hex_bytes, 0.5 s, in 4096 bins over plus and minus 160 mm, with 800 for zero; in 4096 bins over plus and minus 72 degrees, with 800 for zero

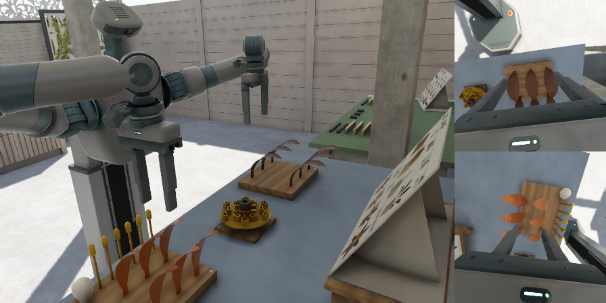R -161 327 624, 1 100 -1, -83 1 55, 62. L 94 329 1282, 0 100 -1, 55 0 84, 128. Base. Camera 578, -2 34 94, 100 5 0

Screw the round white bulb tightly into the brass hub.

80B7CC81E7FB7FF8008417CC7F580F8018048000006DC826804
